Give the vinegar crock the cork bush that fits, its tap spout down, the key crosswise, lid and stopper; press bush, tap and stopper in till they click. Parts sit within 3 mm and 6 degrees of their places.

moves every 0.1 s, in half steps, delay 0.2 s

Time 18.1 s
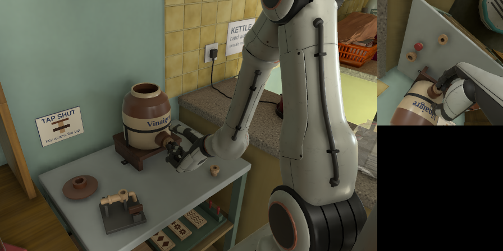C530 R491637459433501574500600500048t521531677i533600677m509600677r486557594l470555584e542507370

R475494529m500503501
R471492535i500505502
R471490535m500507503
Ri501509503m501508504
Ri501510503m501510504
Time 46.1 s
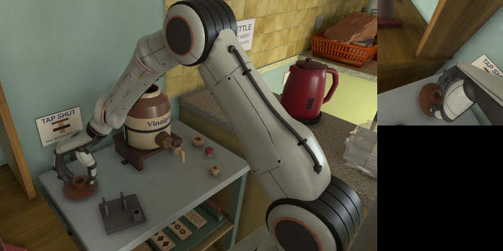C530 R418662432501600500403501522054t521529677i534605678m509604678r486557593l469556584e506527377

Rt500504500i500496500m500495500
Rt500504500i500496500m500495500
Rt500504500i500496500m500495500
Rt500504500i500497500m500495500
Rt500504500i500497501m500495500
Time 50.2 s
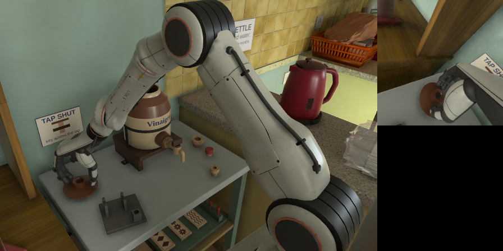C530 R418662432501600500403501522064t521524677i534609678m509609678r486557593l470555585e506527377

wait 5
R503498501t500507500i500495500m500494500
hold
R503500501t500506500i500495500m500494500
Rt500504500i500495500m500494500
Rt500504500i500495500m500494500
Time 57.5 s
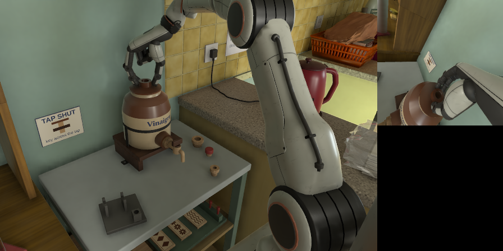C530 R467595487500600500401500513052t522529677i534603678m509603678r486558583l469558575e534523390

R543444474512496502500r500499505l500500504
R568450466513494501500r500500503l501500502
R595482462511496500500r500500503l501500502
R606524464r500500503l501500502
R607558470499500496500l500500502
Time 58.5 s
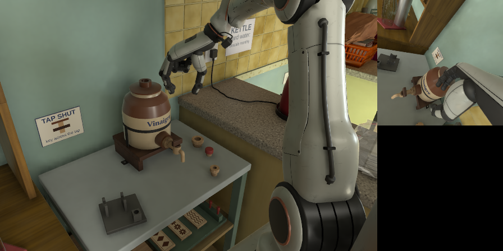C530 R505603476499600509400499509055t522528677i534605678m509605678r486557594l469556584e550509374

R564608504492500497500
R558610509493500499500
R548612517494498500500
R537614522496498500500
R524604527497496499500
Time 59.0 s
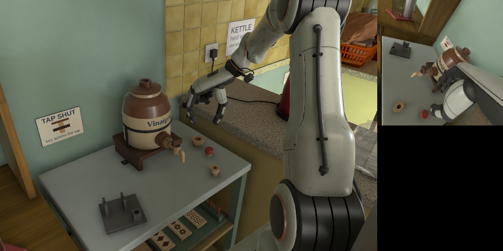C530 R523632476500600501400500510055t522528677i534605678m509605678r486557594l470556584e555519389

R512584525502496499500
R504558520504496499500
R499534513506496498500
R499512507
hold
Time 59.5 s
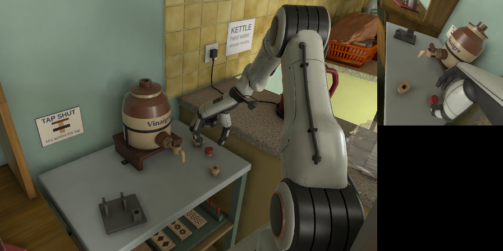C530 R527655483500600498400500506055t522528677i534605678m509605678r486557594l470556584e557533402

hold
R499498498
hold
hold
R499514498t500506500i500495500m500495500
R499530498
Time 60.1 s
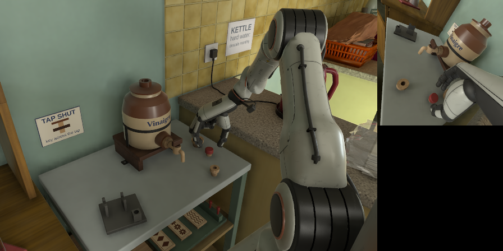C530 R527657484501600500400501505055t522528677i534605678m509605678r486557594l470556584e557533402

R499532498t500505500i500495500m500495500
R502520499t500504500i500495500m500495500
R501508497t500504500i500495500m500495500
Rt500504500i500495500m500495500
R499498498500498500500t500505500i500495500m500495500
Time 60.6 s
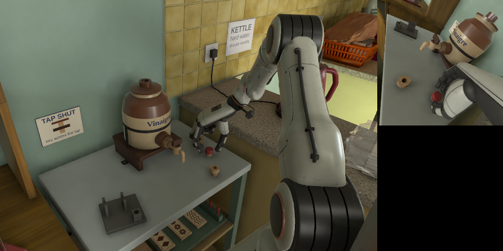C530 R527663484501600500400501505040t522535677i534597678m509597678r486557594l470556584e557536405

Rt499505500i500495500m500495500
R501498497500500500500t499505500i500495500m500495500
R501498497t500505500i500495500m500495500
Rt500500499i500495500m500495500
Rt500505498i499497499m500498499
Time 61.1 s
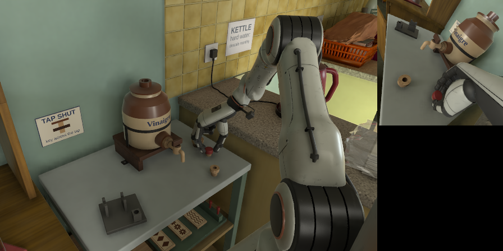C530 R527663484501600500400501505026t521542677i534589678m509589678r486557594l470556584e557536405

Rt501517495i498494497m500495497r500501497l500500497
Rt503527492i498490496m499491495r500500496
R499492498t503528491i498488496m499488495r500500496l501501496
R499482498t503526492i498487496r500500496l501501496
R499466498r500500496
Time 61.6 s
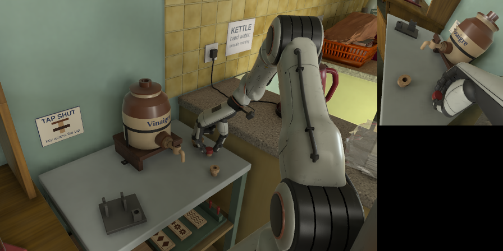C530 R527663484501600500400501505022t521545676i534588678m508588677r486557590l470556581e557536405

R499454498r500501496l500501497
R499466498r499501496l500501497
hold
R501500497t502525492r500501496l500501497
hold
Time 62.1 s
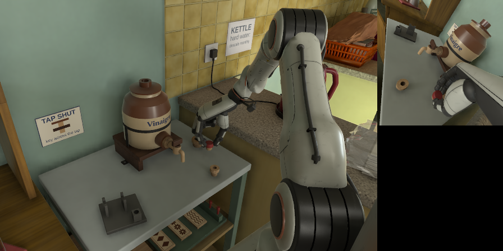C530 R527656484501600500400501505021t521545676i534588678m508588677r486558584l470558576e557533402

R499494498l500501497
R492478497r499502498
R484454498500498500500
R473426496
R462404496500496500500
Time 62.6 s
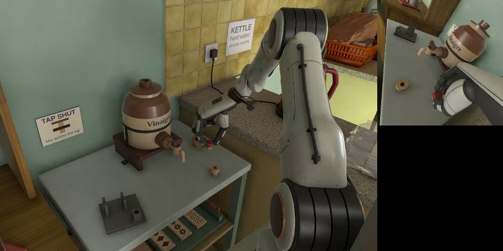C530 R526653484501600500400501505021t521545676i534588678m508588677r486560580l469559572e556531400

R453390495
R449382497498496501500
R444382494
R442382495500496500500
R438386497
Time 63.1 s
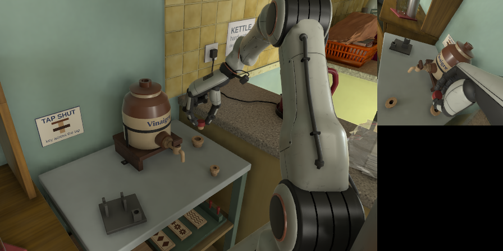C530 R515626483500600500400500502021t521545676i534588678m508588677r486560580l469559572e551521391

R433388499498496501500
R426394499
R418400500499496503500
R408410502
R402426507500496500500
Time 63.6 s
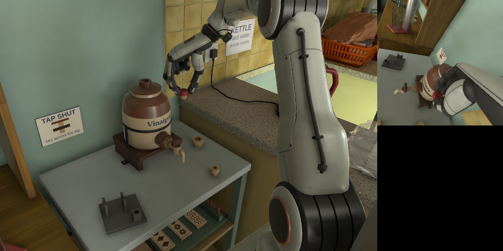C530 R496596483501600500400501499021t521545676i534588678m508588677r486560580l469559572e544519388

R400454510
R410482512501498502500
R437500510
R460506507
R484506504
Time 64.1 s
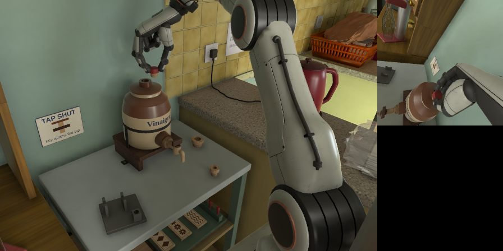C530 R471582486501600500400501496021t521545676i534588678m508588677r486560580l469559572e534528395

hold
hold
R501498497
R501500497
R501510497
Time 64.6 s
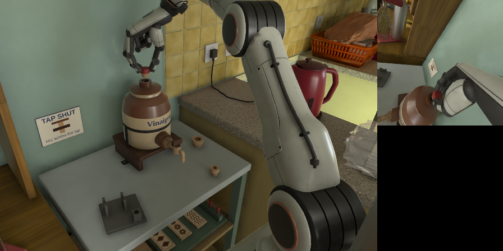C530 R468583487500600500400500496021t521545676i534588678m508588677r486560580l469559572e533529395

R502520499
R500522500
R502520499
R501520497
R501522497
